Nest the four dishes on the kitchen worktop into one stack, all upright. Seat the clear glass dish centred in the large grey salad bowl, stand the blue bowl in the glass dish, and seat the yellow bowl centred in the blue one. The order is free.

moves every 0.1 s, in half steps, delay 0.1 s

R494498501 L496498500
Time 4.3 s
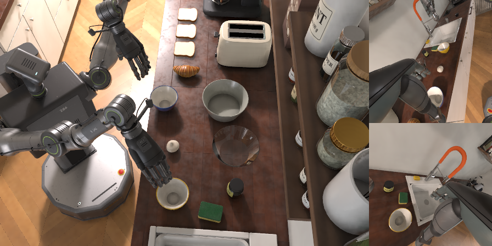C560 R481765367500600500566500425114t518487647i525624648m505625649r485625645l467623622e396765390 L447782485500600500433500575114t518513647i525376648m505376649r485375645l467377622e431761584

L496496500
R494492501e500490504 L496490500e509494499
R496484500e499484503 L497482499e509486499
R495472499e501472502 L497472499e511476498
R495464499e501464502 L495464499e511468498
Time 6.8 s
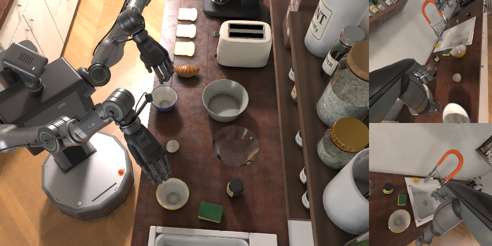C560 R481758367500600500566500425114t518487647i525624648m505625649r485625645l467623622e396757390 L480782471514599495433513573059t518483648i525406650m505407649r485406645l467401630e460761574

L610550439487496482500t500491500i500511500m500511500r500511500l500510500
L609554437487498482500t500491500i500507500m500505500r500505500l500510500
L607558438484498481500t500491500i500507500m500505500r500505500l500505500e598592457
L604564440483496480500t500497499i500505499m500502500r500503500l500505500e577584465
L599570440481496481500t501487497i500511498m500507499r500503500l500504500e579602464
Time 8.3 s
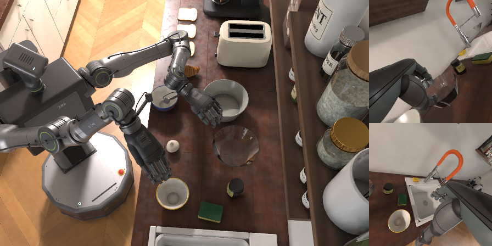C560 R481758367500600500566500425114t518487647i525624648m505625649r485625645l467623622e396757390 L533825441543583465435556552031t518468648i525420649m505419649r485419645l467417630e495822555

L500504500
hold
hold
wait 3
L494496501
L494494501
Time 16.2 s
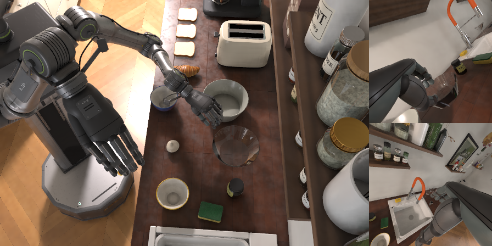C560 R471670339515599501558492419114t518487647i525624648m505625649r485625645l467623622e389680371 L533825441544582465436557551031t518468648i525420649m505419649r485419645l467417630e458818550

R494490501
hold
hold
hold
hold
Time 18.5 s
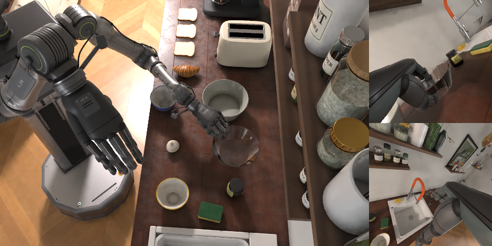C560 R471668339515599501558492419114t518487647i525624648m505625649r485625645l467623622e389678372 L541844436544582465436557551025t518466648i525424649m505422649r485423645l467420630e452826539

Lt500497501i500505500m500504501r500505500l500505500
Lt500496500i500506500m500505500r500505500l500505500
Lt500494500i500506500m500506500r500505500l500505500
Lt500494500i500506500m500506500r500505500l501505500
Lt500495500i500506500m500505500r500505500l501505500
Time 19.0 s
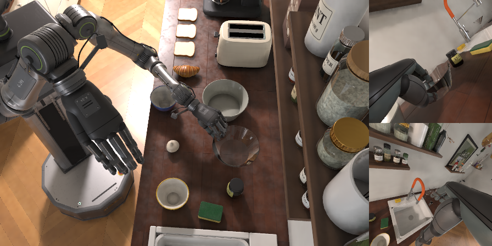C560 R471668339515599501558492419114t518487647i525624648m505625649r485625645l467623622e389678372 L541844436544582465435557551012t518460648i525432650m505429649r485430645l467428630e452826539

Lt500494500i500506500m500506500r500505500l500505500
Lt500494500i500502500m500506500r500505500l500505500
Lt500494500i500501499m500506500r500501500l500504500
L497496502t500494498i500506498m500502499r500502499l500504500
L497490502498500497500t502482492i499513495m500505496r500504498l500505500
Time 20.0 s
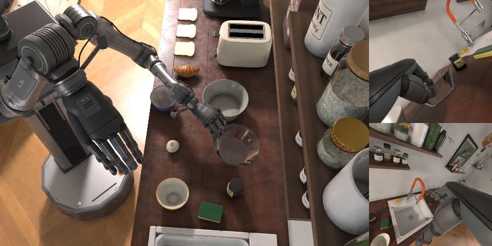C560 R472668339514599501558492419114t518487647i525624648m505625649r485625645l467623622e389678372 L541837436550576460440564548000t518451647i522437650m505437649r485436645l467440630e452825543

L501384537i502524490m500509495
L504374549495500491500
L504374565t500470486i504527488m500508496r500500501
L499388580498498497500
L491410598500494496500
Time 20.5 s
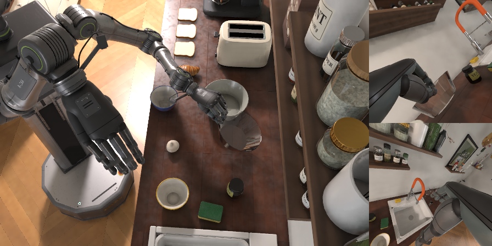C560 R472668339515599501558492419114t518487647i525624648m505625649r485625645l467623622e389678372 L542815445554572457443569544000t523450647i522433651m505438649r486439644l467440630e463806560

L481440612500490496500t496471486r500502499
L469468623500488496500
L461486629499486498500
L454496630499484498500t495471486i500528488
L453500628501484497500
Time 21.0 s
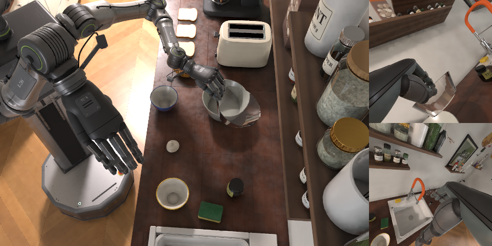C560 R471668339515599501558492419114t518487647i525624648m505625649r485625645l467623622e389678372 L538805469557572461440569540000t523450647i523434651m505438649r485440644l467440630e463774585

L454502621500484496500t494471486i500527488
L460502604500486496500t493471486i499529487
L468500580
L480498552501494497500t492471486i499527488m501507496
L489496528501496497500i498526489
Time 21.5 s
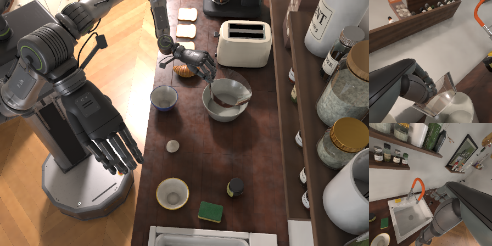C560 R471668339515599501558492419114t518487647i525624648m505625649r485625645l467623622e389678372 L531806491561572465437570535000t523451647i525434651m505438649r485439644l467440630e460749594

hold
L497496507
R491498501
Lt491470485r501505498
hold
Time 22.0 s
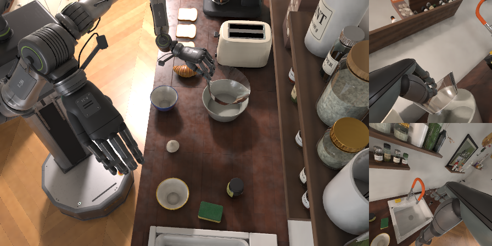C560 R472668339514599501558492419114t518487647i525624648m505625649r485625645l467623622e389678371 L531807493561572467437570534000t522452648i528435651m505437649r485437645l467440630e460748594

L496494500500500496500
L496500500
L495514499503500493500t490469485
L493534497507500491500
L491556493510500489500
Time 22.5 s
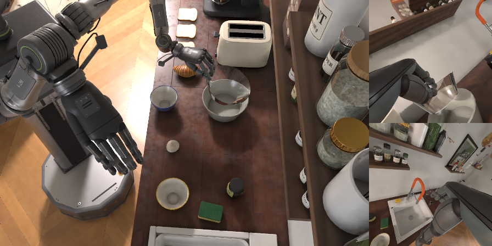C560 R471668339515599501558492419114t518487647i525624648m505625649r485625645l467623622e389679371 L531808493562571468438570535000t522452647i528436651m505437649r485437645l467440630e457755595

R493498504 L492570491509500488500
L492576491507500491500
L493572492504500495500
L495562496503500498500t489469485r501506497
L496550498503500501500
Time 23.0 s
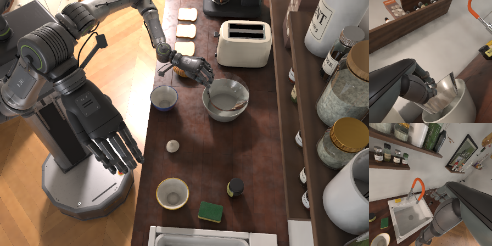C560 R471668340514599501558492419114t518487647i525624648m505625649r485625645l467623622e389678372 L530823492565570472441571539000t522452648i529436651m505437649r485437645l467440630e443784593

L496540500503500505500
L495530499503500505500
L497522499503500505500
L497512499m500506497r501504498
hold
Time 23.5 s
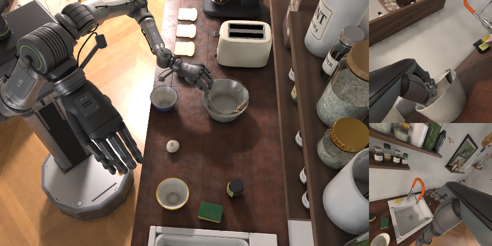C560 R471668339515599501558492419114t518487647i525624648m505625649r485625645l467623622e389678372 L530832492563573474438567540000t521453648i528438650m505438648r485439644l467440630e440790590

L497500499
hold
hold
hold
L499496498501500502500t495483494i496513495m500503499r500501499
L501494497t499498500i500501500m500501500r500501500
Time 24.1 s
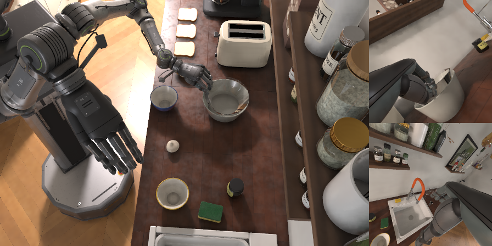C560 R471668339515599501558492419114t518487647i525624648m505625649r485625645l467623622e389678372 L530832492562574474438567540000t520453648i528438650m505438648r486439644l467440630e440791590

L502492496t500501500i501499500m500499500r500499500l500499500
L503492498i501499500
L503492498t500499499i501498500m500498500r500498500l500498500
L505492497t500498499i500498500m500498500r500498500l500498500
L505490497t499501499i500495500m500495500r500495500l500495500
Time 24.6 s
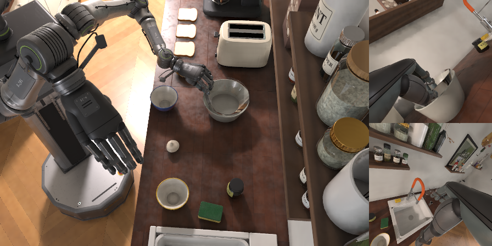C560 R471668339515599501558492419114t518487647i525624648m505625649r485625645l467623622e389678372 L531831491562574474437566541005t521459649i529435650m505436649r486437644l467438630e442790590

L493488500t498504498i499491499m500492500r500491500l500492500
L430484516t497507498i499489499m500489500r500490500l501488500
L361478537t496506498i498492499r500491501l500489500
L350462541i498496500m500495501l500490500
L389444532t499500501i498499500
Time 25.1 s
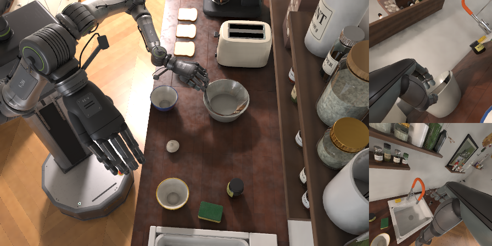C560 R472669339514599501558492419114t518487647i525624648m505625649r485625645l467623622e389678372 L516828495562574475437566541025t517467647i526424649m505425649r486425645l468424630e433785597

L444448515t501498501r499499500
Lt501497501
hold
R502502499 L499498498r500499500
R494498501 L496496500
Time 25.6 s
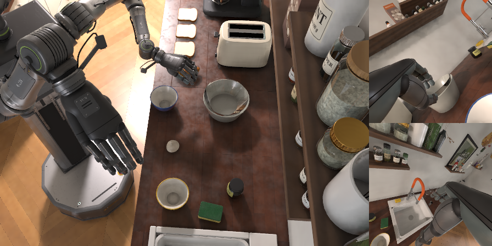C560 R472669339514599501558492419114t518487647i525624648m505625649r485625645l467623622e389678372 L510822497562574475437566541023t518465648i525424649m505424649r485424645l467421630e433777601

hold
hold
hold
R496500500 L496498500
hold
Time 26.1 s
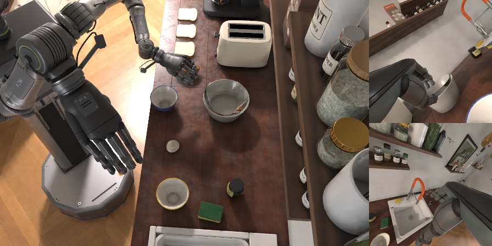C560 R471668339515599501558492419114t518487647i525624648m505625649r485625645l467623622e389678372 L509822497562574475437566541023t518465648i525424649m505424649r485423645l467421630e433777601

hold
L496496500
hold
hold
hold
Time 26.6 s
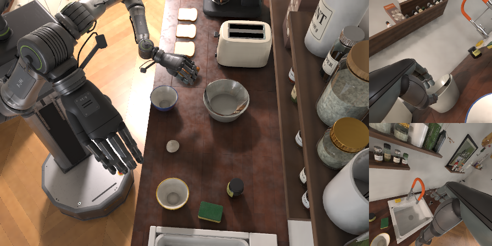C560 R471668339515599501558492419114t518487647i525624648m505625649r485625645l467623622e389678372 L509822497562574474437566541023t518465648i525424649m505424649r485423645l467421630e433776601

L504498495503502501500t500503500i500497500m500497500r500498500l500498500
L510498489504504502500t500506500i500494500m500494500r500494500l500494500
L522502475510510505500t500509500i500491500m500491500r500491500l500491500
L533508462517516509500t500511500i500489500m500490500r500489500l500489500
L539514449523524512500t500511500i500489500m500489500r500489500l500489500
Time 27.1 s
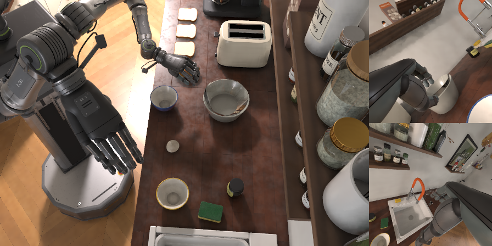C560 R471668339515599501558492419114t518487647i525624648m505625649r485625645l467623622e389678372 L512823494559577475438563547041t518474648i525415649m505415649r485414645l467411630e439775599

L540514443527528514500t500511500i500489500m500489500r500489500l500490500
L530510442528534516500t500511500i500489500m500489500r500489500l500489500
L517504448526536517500t500512500i500489500m500489500r500489500
L501500455525538518500t500512500i500489500m500489500r500489500l501493499
L487496463523540519500t500512500i500489500m500489500r500489500l501493498
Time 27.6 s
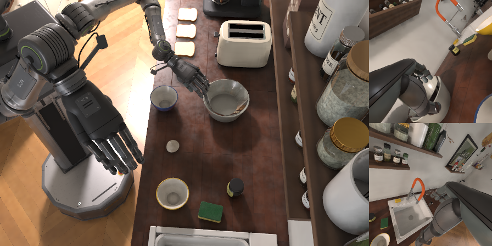C560 R471668339514599501558492419114t518487647i525624648m505625649r485625645l467623622e389678372 L518826483545587480445545571076t517491648i525397649m505397650r485396645l467396630e455769592

L475492471523540519500t500511500i500489500m500489500r500489500l500492497
L465490477522542517500t500511500i500489500m500489500r500489500l499491497
L456488485520542518500t500511500i500489500m500489500r500489500l499491496
L448488491520542518500t501511499m500489500r500490500l500491496
L441488498519542519500i499496500r500493499l500493496
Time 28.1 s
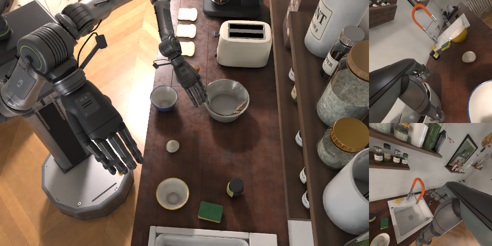C560 R471668339515599501558492419114t518487647i525624648m505625649r485625645l467623622e389679372 L510826478528594484465526590112t517510648i525379649m505380650r485379645l467384626e466753589

L432488503518542517500i500497499m500496499
L423490511518542517500t500501500
L415492518518542517500l499496498
L407494528519542519500e521416480
L404496534519542519500i500496499
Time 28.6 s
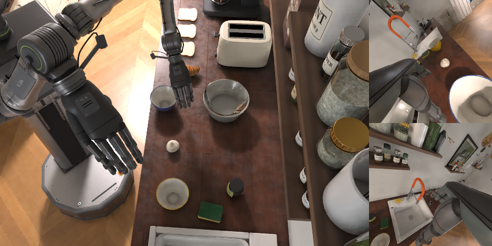C560 R471668339515599501558492419114t518487647i525624648m505625649r485625645l467623622e389678371 L495825480513599490491511599114t518513647i525380650m505376649r485375644l467378623e472736585

L404498539518538517500
L412502539516534516500
L429502533513526513500
L447500525510518508500
L467498515
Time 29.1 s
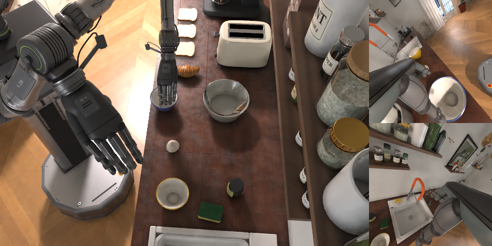C560 R471668339515599501558492419114t518487647i525624648m505625649r485625645l467623622e389679371 L480826487502600498513501599114t518513647i525376648m505376649r485375644l467377622e475722581

L482498509
hold
L495498503501500502500
hold
hold
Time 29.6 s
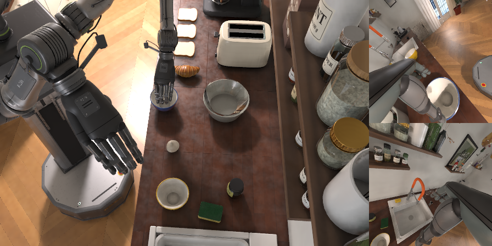C560 R471668339515599501558492419114t518487647i525624648m505625649r485625645l467623622e389679371 L478826488501600500515500599114t518513647i525376648m505376649r485375644l467377622e475722581

hold
hold
Lt500501500i500498499m500499500
Lt500508496i500489495m500494497r500497499l500499500
Lt500519490i500481489m500488493r500489495l499494496
Lt502526483i500477483m500479486r501483489l499487490
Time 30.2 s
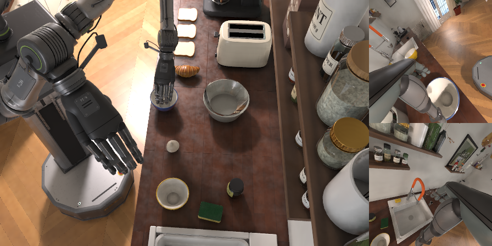C560 R471668339515599501558492419114t518487647i525624648m505625649r485625645l467623622e389679371 L478826488501600500515500599114t518522643i525366644m505370646r485371643l467377622e475722581

Lt499522484i500481483m500479484r500476481l497477480
Lt499513488m500487488r500482485l497477478
Lt496505494i500493493m500490491r500491492
Lt498501497m500494495r500494495
Lt501501498
